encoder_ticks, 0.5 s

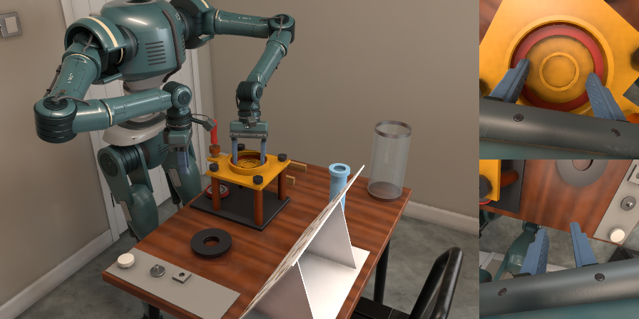R joints 68 59 -85 133 -108 87 44, 315 -205 223, 0 -1 -100, 50 -87 1, 29. L joints 87 20 -114 104 -106 53 22, 403 -7 170, 10 -24 -97, -93 -38 0, 73. Torso joints 492. Base. Camera 1029 -1023 818, -48 74 -47, 85 53 -4
2819,2724,1077,3565,814,3043,2548,29,3035,2271,755,3229,844,2647,2301,73,492,0,0,2048

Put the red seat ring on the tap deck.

2819,2724,1077,3565,814,3043,2548,29,3034,2271,753,3231,835,2647,2307,58,492,0,0,2048
